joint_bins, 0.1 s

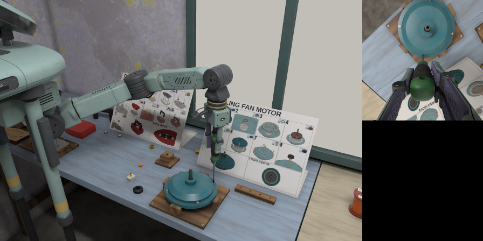R joints 38 106 80 62 80 106 115, 433 -583 999, 0 0 -100, 62 79 0, 31. Torso joints 619. Base. Camera -385 -944 1569, 76 46 -47, 51 -86 -2

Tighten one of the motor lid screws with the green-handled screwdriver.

128 128 128 128 128 128 128 47 128 128 128 128
